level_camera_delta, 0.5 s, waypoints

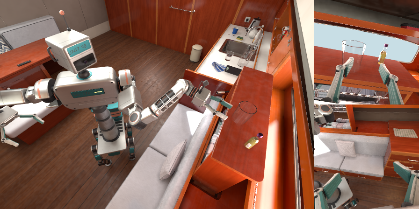R -668 703 384, 73 63 -27, -24 -13 -96, 144. L 381 577 462, 82 14 -55, -56 1 -83, 77. Camera 842, 2 76 65, 100 -3 0

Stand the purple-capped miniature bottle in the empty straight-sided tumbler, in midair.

R500500500 L515503394521509529493
